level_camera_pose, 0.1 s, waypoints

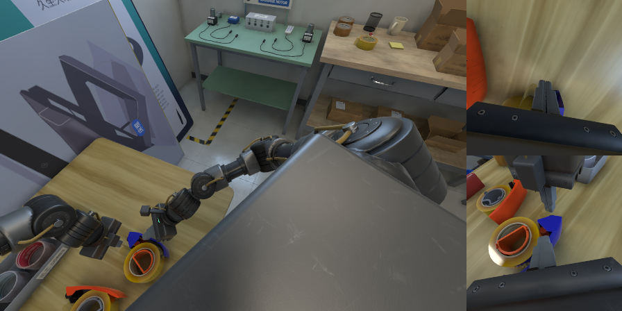R -298 685 144, -71 62 -32, -41 -1 91, 0. L -404 708 125, -1 100 0, 22 0 98, 0. Base. Camera 758, 0 82 58, 100 0 0
R426671286429562468459499591000 L399677281499600500522500598000 B500500500

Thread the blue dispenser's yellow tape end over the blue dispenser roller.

R426674286430564468459500591000 L400677281500600500521500598000
